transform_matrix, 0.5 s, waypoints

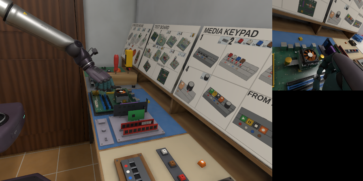R 524 29 65, 14 8 -99, 74 -67 5, 6, tips 18 31 107, 18 60 108, 6 44 67, -10 41 60, -22 40 54. Base. Camera 404 -673 372, 34 86 -38, 94 -34 6
matrix: 0.659 0.739 0.139 0.524 0.737 -0.672 0.078 0.029 0.151 0.051 -0.987 0.065; gripper: 0.006; thumb: 0.018 0.031 0.107; index: 0.018 0.060 0.108; middle: 0.006 0.044 0.067; ring: -0.010 0.041 0.060; little: -0.022 0.040 0.054
base: 0.000 0.000 0.000

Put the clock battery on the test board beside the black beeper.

matrix: 0.515 0.853 0.081 0.553 0.845 -0.522 0.119 0.152 0.144 0.007 -0.990 0.037; gripper: 0.000; thumb: 0.017 0.034 0.105; index: 0.018 0.057 0.107; middle: 0.006 0.045 0.066; ring: -0.010 0.042 0.058; little: -0.022 0.041 0.053
